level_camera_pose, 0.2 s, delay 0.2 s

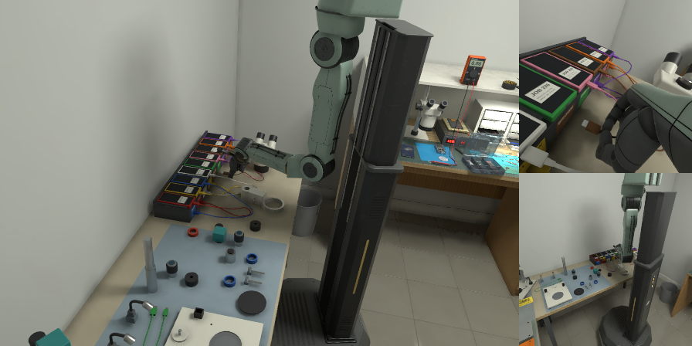R -71 949 1542, -27 96 5, 17 0 99, 0, tips 22 47 129, 25 64 131, 8 54 76, -13 52 68. Base. Camera 1745, 3 52 86, 100 -6 0
R482737635473596505517500599000t500500500i500500500m500500500r500500500 B500500500

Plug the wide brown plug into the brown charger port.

R477742636473596505517500599000t501507496i501493496
